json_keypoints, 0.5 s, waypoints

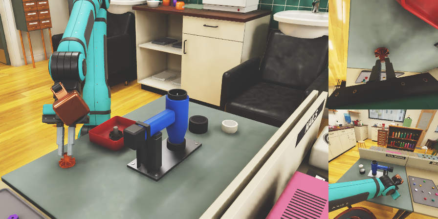R 296 -342 39, 31 -46 -83, 83 56 0, 13. Camera 870 -783 477, -48 77 -42, 85 53 1
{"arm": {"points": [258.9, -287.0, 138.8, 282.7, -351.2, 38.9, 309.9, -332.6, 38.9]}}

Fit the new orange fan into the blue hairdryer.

{"arm": {"points": [265.9, -279.2, 180.6, 296.0, -339.5, 80.8, 312.7, -327.9, 80.9]}}
